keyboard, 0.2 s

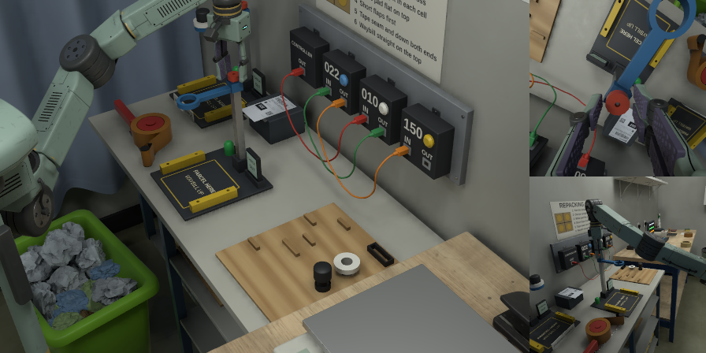R -122 876 1599, 0 100 -1, -85 1 52, 39. Camera 1165, -3 60 80, 100 6 0

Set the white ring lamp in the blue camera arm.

> z2
